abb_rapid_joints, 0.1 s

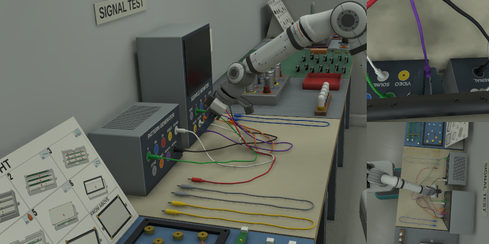R joints 20 19 105 23 23 -34, 655 -181 77, 58 -5 -81, 8 100 0, 11. Torso joints 259. Camera 380 1316 631, 21 -92 -33, -98 -20 -7
MoveAbsJ [20.0,19.2,104.7,22.6,23.2,-33.8], vmax, fine, tool0;
g_MoveTo 10.9;
Set_torso [258.8];

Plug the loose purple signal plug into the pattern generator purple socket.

MoveAbsJ [15.4,16.4,102.9,13.5,26.4,-20.0], vmax, fine, tool0;
g_MoveTo 0.0;
